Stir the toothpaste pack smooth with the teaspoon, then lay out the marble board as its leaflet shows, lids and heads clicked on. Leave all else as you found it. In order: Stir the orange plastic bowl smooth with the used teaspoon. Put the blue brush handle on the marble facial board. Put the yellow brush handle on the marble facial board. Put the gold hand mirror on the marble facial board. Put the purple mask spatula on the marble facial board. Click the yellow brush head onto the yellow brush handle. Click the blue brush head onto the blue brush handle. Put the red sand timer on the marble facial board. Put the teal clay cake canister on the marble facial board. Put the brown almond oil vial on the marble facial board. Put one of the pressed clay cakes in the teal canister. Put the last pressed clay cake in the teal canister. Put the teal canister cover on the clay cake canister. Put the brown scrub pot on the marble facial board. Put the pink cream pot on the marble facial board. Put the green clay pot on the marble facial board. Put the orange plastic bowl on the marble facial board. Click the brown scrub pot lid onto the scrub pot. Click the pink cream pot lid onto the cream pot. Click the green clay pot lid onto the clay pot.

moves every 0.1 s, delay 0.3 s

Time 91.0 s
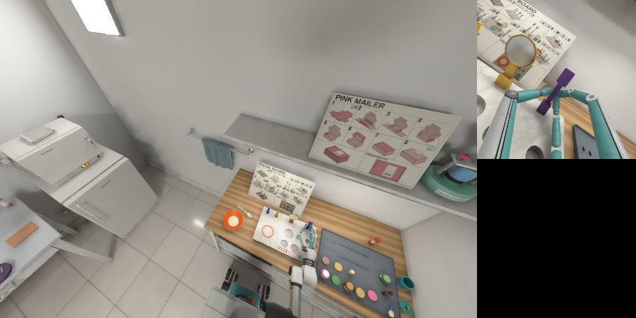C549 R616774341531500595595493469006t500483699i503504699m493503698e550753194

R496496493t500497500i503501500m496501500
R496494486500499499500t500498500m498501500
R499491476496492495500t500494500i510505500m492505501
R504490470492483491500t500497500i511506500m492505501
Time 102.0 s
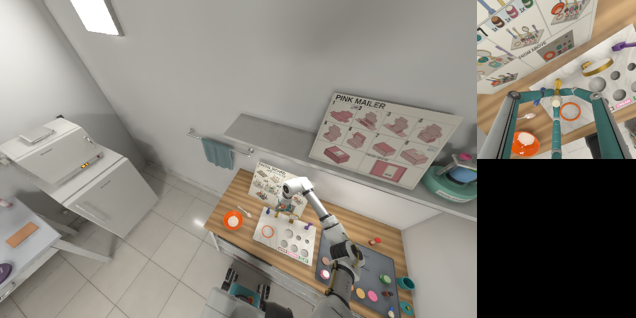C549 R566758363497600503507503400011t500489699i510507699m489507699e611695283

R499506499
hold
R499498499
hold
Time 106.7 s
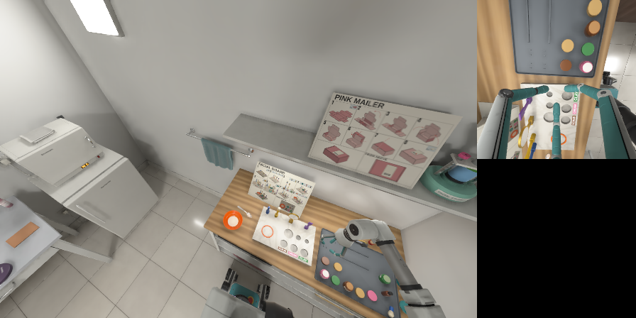C549 R626749304495600503418498443038t500475699i523513699m478513699e641679214

R553500446499525501500
R553499446499526501500
R553499446499526501500
R553499446499526501500
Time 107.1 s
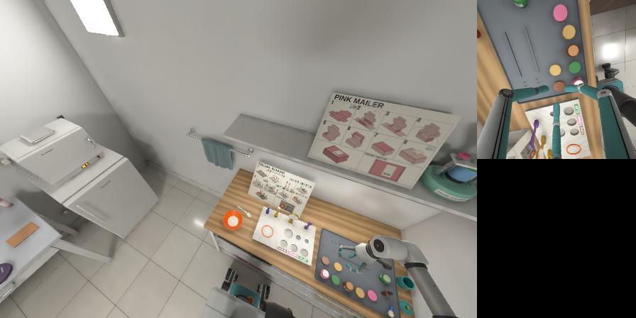C549 R643750288495600504405496468038t500475699i523513699m478513699e640666197

R553499446499526501500
R553500446499526501500
R553502446499526501500
R551511448499526500500
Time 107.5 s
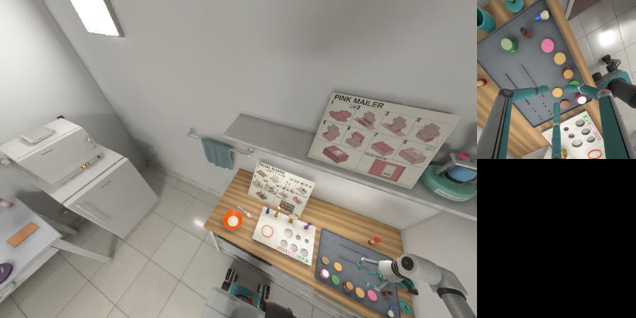C549 R660750272494600504400494496038t500475699i523513699m478513699e637654187

R548522451499526500500
R541537458499526500500
R534550464499525501500
R527558471499525501500
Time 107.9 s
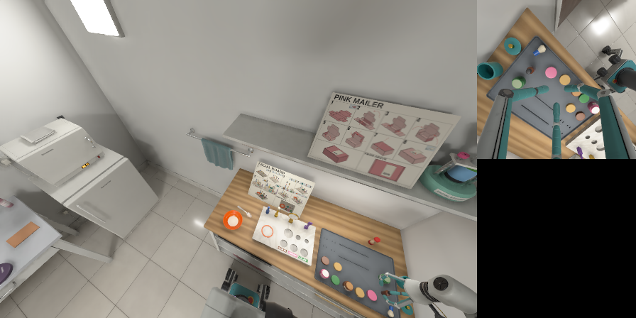C549 R677751255494600505403493524038t500475699i523513699m478513699e634647182

R523558476499523500500
R515549483499519500500
R509536490499514500500
R503521495
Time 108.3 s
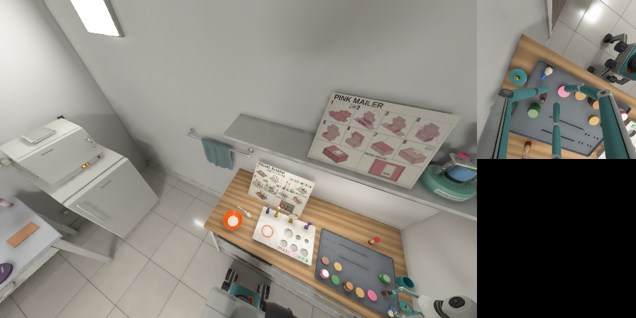C549 R689765243493600506414491550038t500475699i523513699m478513699e635651184

hold
R499503499500501499500
hold
hold
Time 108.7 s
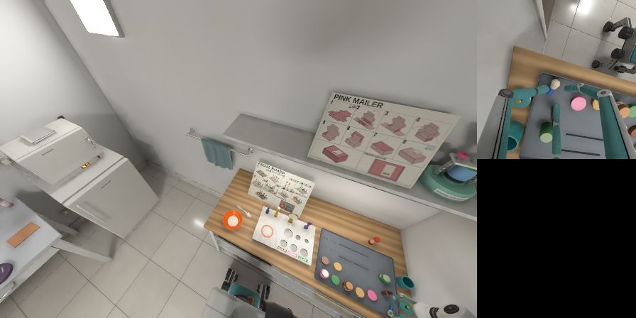C549 R693779239493600506424491564038t500475699i523513699m478513699e637658187

hold
hold
hold
R497497500
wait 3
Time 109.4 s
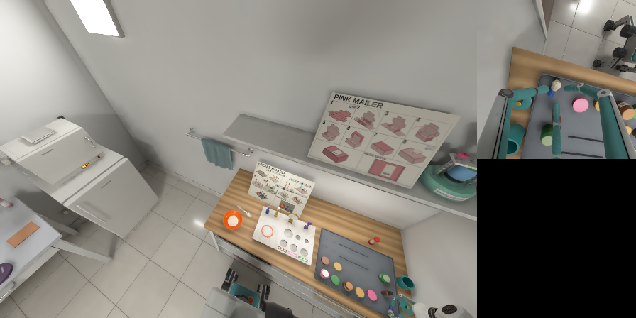C549 R694780239494600506425492565038t500475699i523513699m478513699e637659188

hold
R498505500500501500500
R497511500499502500500
R497519500
R498521500
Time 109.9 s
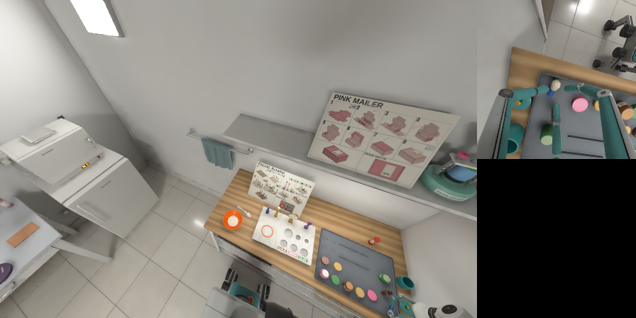C549 R693780239494600506425492565038t500475699i523513699m478513699e637658187

R498518500500501500500
R499512500
hold
hold
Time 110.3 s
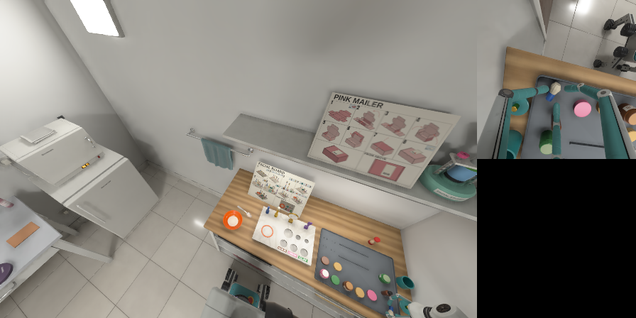C549 R693786239494600505426492566038t500475699i523513699m478513699e637662189

hold
Rt500502500i498500500m502499500
Rt500505500i496498500m504498500
hold
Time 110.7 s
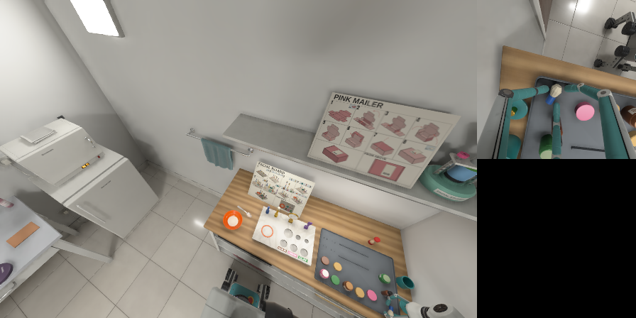C549 R693788239494600505426492567038t500475699i523513699m478513699e638664190

Rt500505500i497498500m504498500
Rt500505500i497498500m504498500
Rt500505500i497498500m503498500
Rt500500501i497498500m503497500
Rt500499500i501500500m504497500
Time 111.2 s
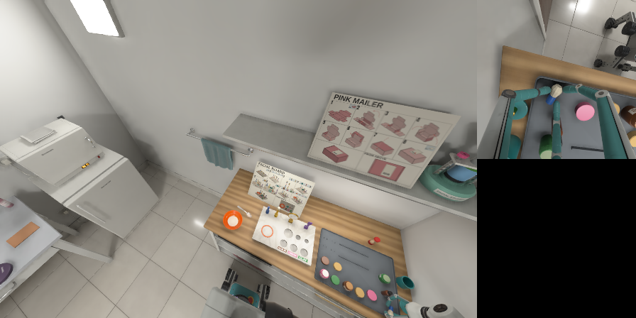C549 R693788239494600505426492567029t500480699i519511699m482511699e638664190

hold
Rm504497500
Rt500505499i497498499m502498499
Rt500509497i491495497m507496497
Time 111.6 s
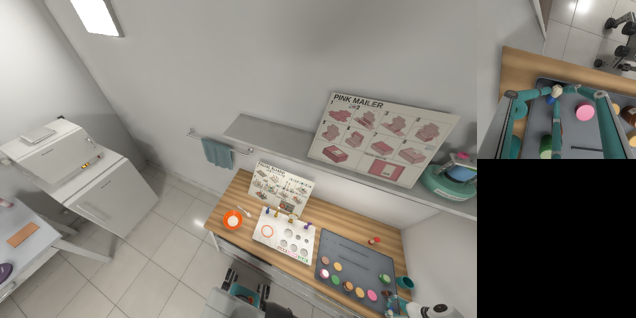C549 R693788239494600505426492567024t500481700i518510699m486508700e638664190

Rt500512496i487493496m510494495
Rm511493496
Ri491491497m508492497
hold
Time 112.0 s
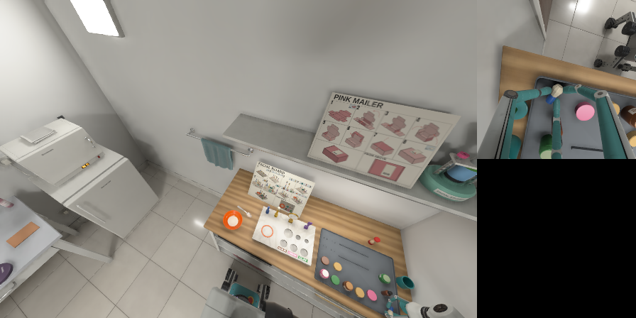C549 R693788239494600505426492567021t500482700i517510699m488508699e638664190

Ri492490497m506493497
hold
hold
R498491500m505492497
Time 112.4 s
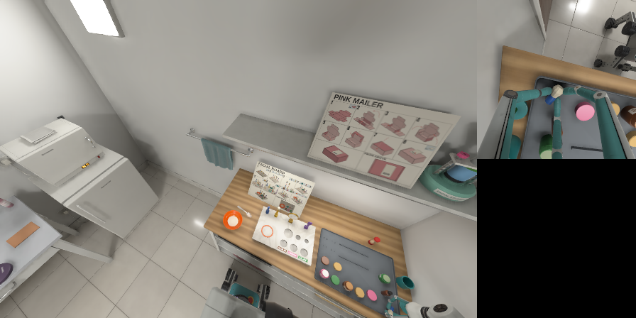C549 R693788239494600505426492567018t500483699i515510699m491507698e638664190

R496481501499499498500
R491465506495496495500i492490496m504492497
R483451513491492491500
R477440519488489488500
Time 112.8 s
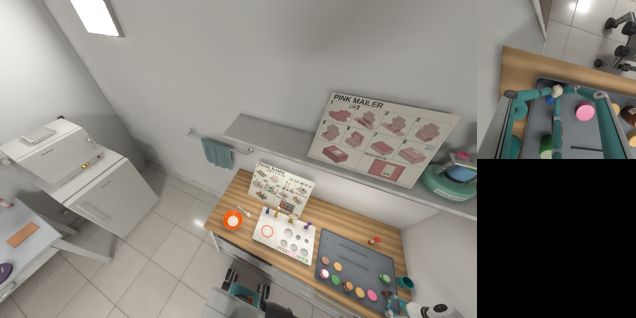C549 R693788239494600505426492567018t500483699i515510699m491507698e637664190

R473434523486487486500i493489497m505493498e495478490
R472431524485487485500t500512496i492489496m506492497e496487492
R472431525484487485500e498493497
R470433527484486485500m505492497e502504504
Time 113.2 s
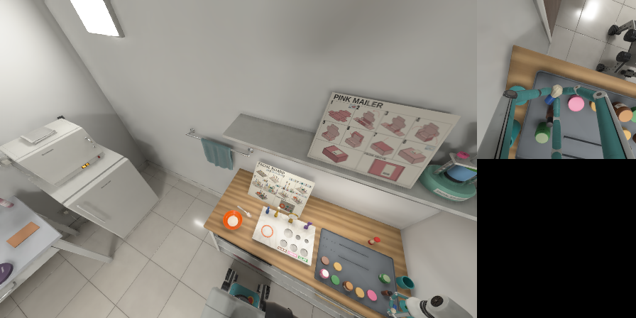C549 R689776242501600498422502562018t500482699i515509698m491506698e636655187

R466438530483486486500e506513513
R459450537482485487500
R452463542482485487500
R446479547482484487500t500512497i493489497m504492498
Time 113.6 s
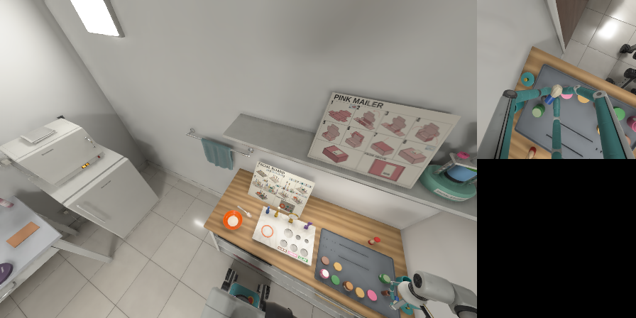C549 R682755249518597483416524548018t500482699i515509698m491506698e635651184

R444489548483485487500
R452495540486487490500e508545557
R462498531489490492500e506521548
R473498522492493494500e505498539
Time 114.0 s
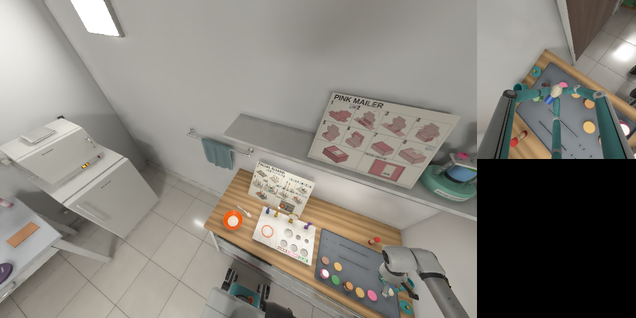C549 R670741260535589471414543527018t500482699i515509698m491506698e639662194

R477499518493494496500e505486535
R479499516493494496500e504482534
R479499516493494496500t500513496m503492498e503478536
R472500521492492495500e501476547
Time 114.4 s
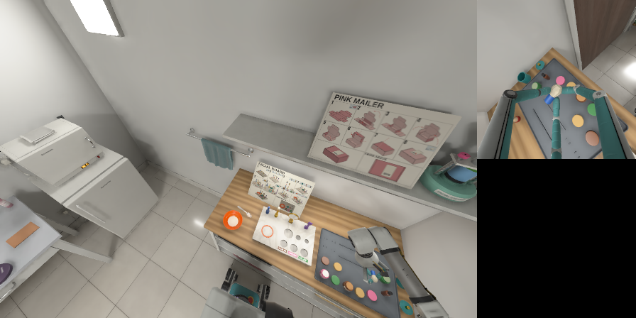C549 R658740271548580465416554509018t500481699i515508699m491505698e642673210

R465500528490489494500e497472563
R458500534487486493500e491470578
R452500540485483491500e480467595
R446500543483481490500e468469604
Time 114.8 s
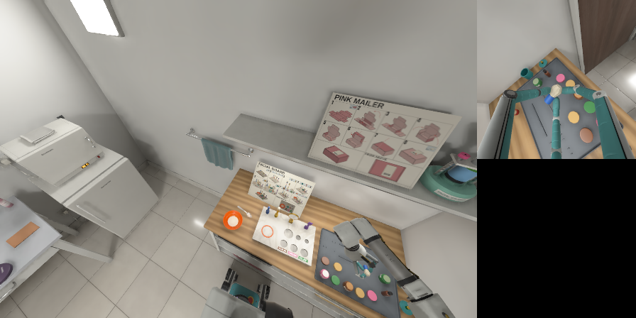C549 R651740277554575462419558499018t500481699i515508699m490505698e643667223

R443501546482479489500e456473607
R441501547481478489500e444480605
R440501547482477489500e435485598
R440501547482476489500e428491589
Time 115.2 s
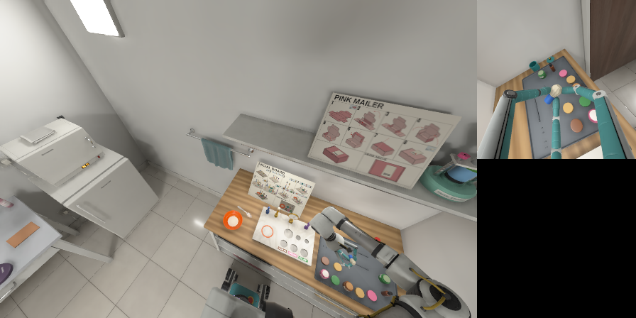C549 R638740289567564462426563477018t500481699i515508699m490505698e638658251

R439501547482475490500e421493580
R440502546482474490500e419498569
R440502546482473489500e416501560
R441502546482472489500e413499551
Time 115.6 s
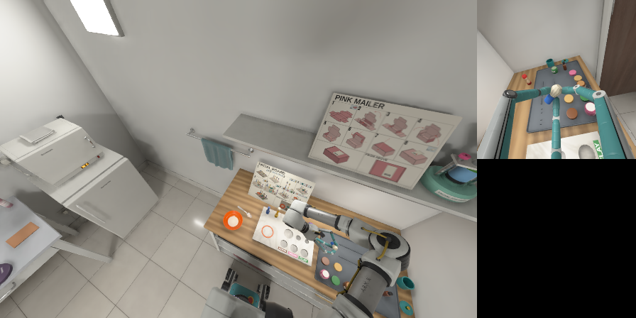C549 R622740304582548469443564448018t500481699i515508699m490505698e619652283

R441502545482472489500e415503542
R441501545482471489500
R442501544482470488500
R442501544483469488500
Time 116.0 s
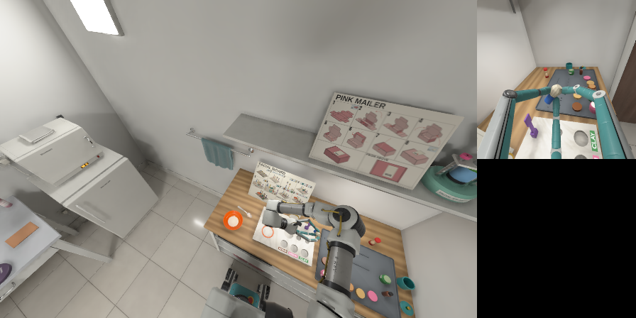C549 R605739319594533487469556423018t500481699i515508699m490505698e593651303

R443501544483468487500
R443501544483468487500e443507509
R444500544483467487500e452506506
R445502544484467486500e460507503
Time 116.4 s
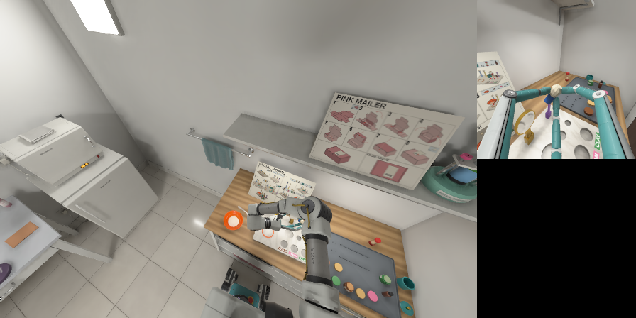C549 R588739335597520512503540409018t500481699i515508699m490505698e569653313

R447507544484467486500e474512502
R450515541485467486500e484519501
R458529534485467486500e494531500
R468538525487469487500e505537499
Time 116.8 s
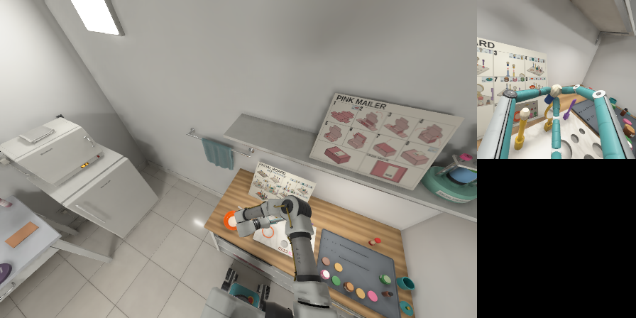C549 R571739351590512542539520410018t500481699i515508699m490505698e553655315

R480539514490476489500e511537498
R489531507493483493500
R496518502
R498509500498495498500
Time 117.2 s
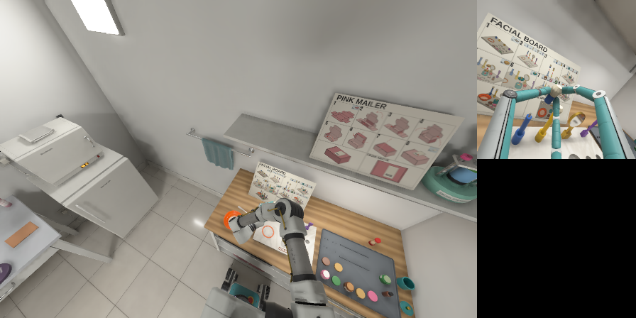C549 R556746365572508569569498428018t500481699i515508699m490505698e549663315

hold
hold
hold
hold
